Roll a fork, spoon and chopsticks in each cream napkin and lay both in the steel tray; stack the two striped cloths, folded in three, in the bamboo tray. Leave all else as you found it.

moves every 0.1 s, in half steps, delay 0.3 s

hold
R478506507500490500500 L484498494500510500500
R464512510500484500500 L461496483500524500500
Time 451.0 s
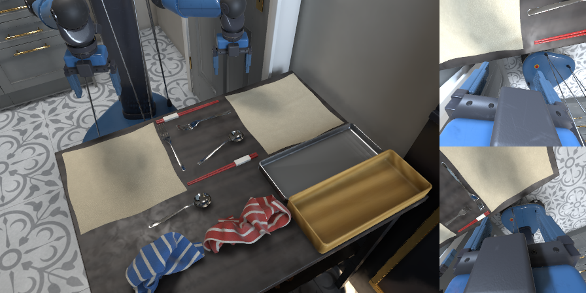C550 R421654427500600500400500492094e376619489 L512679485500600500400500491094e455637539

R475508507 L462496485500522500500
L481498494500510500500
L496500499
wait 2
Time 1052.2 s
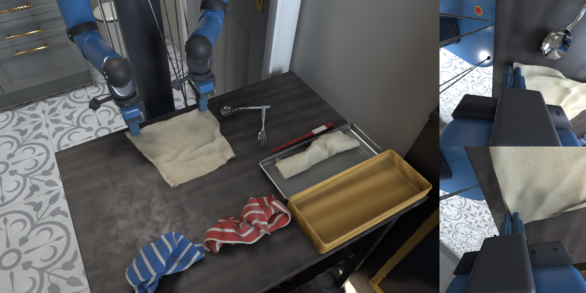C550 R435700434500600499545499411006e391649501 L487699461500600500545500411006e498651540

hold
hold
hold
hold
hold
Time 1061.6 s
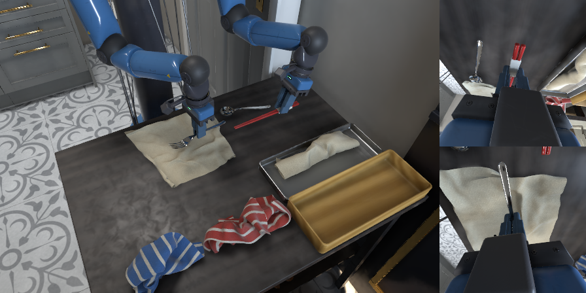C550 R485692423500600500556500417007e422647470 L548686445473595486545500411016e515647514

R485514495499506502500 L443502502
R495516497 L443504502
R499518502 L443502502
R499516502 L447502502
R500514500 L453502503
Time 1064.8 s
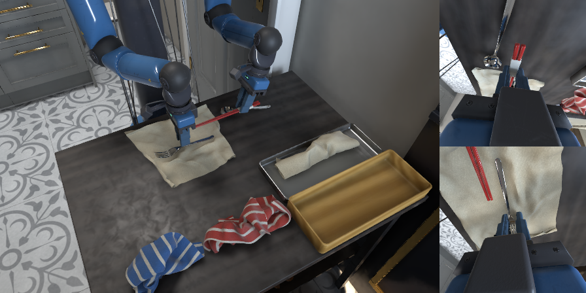C550 R474690415500600500545500411017e418648470 L519687447473595486545500411016e502650525

R478494437 L448506478
R479496440 L446506477
R483496446 L445506476
R490498459 L446506477
R495502470 L446506477
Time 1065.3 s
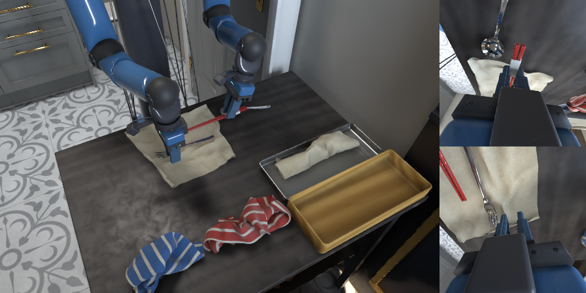C550 R469689398500600500545500411021e421645461 L507689442473595486545500411016e500650525

R499504479 L448506478
R501504485 L452506480
R502502492 L459510484
R502500496 L465512485
R501500498 L472516488
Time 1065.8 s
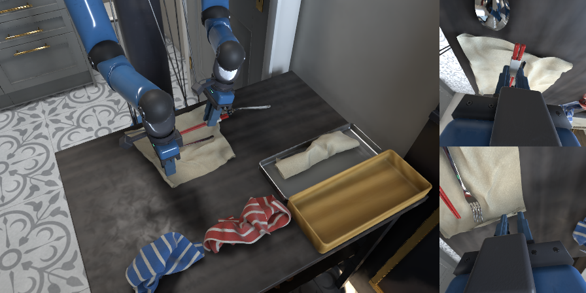C550 R467689389500600500545500411021e422643455 L492691435473595486545500411016e499650522

L478516491
L485518495
L491518495
L496518498
L500514500
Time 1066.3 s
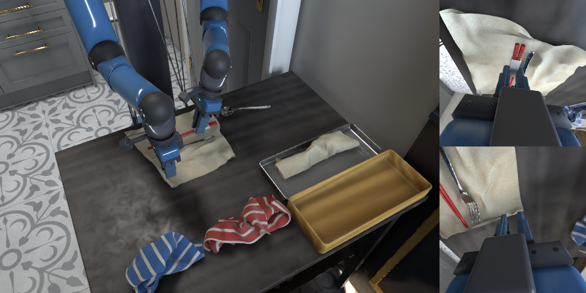C550 R467690388500600500545500411021e423642454 L484695432473595486545500411016e498650519

L501510503
L500504500
L500502500
hold
hold
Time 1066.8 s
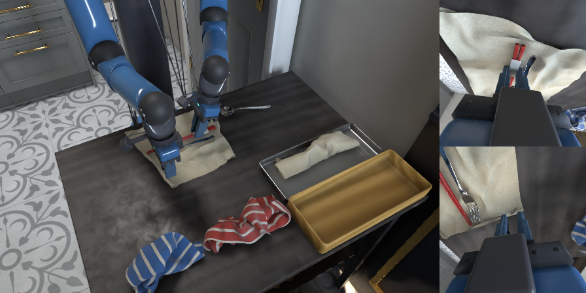C550 R467690388500600500545500411021e423642454 L484699432472595486545500411016e498650519

hold
L502500501
hold
L501500503
L499500502500498500509
hold
L500500500500500500510
L500500500500500500507
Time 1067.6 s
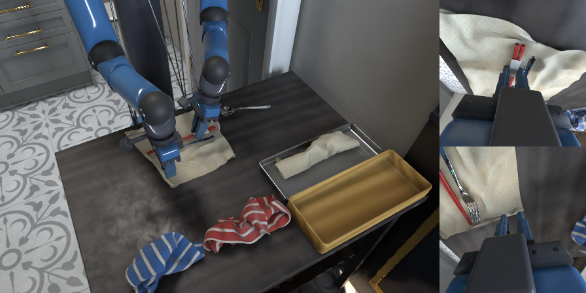C550 R467690388500600500545500411021e423642454 L484699432473595486545500411016e498650520

hold
hold
hold
hold
hold
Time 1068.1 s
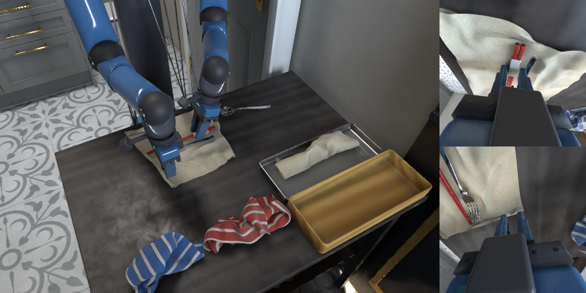C550 R467690388500600500545500411021e423642454 L484700432473595486546500411023e498650520

L502482501
L504466502500502500500
L507462504501502498500
L513468509502502496500
L528476519504504493500
L541486530505506491500
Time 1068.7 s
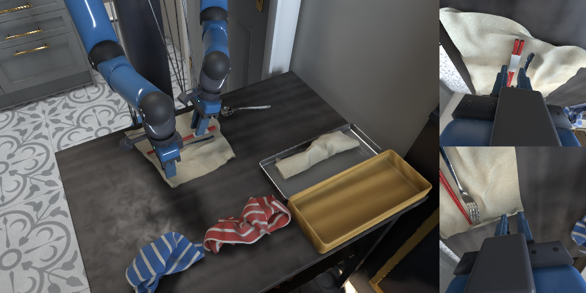C550 R467690388500600500545500411021e423642454 L484695432473595486545500411023e498650519

L552492535505506489500
L559494539506506488500
L561494540507506486500
L558494541505508485500
L556496540505508487500
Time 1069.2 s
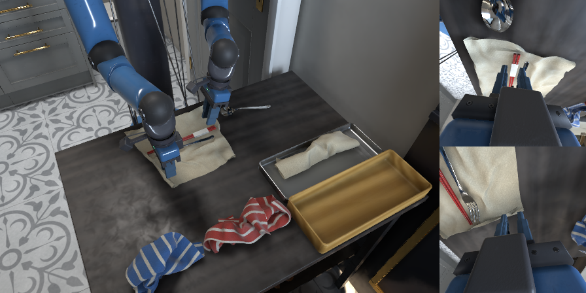C550 R467690388500600500545500411021e423642454 L495690439480597491541500409023e498650522

L555498537506506488500
L548504533506506488500
L542506528504506488500
L538508526502506492500
L535512524504506493500
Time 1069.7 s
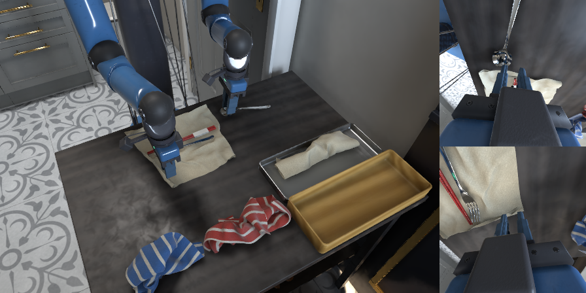C550 R467690388500600500545500411021e423642454 L510689450491600497535500406023e499651527

L531512523504506493500
L527508518503504495500
L518506514500502496500
L510504507500502496500
hold
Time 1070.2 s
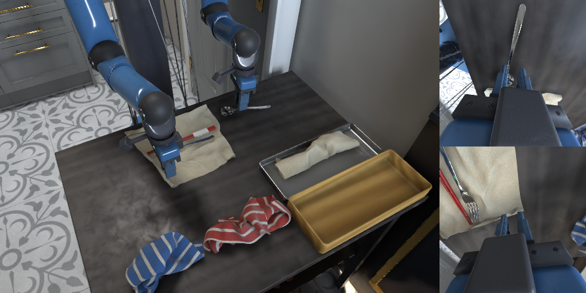C550 R467690388500600500545500411021e423642454 L520692456498600500530500405023e498651531

hold
L499508502
L498516504501502503500
L495520504
L496520503500502500500
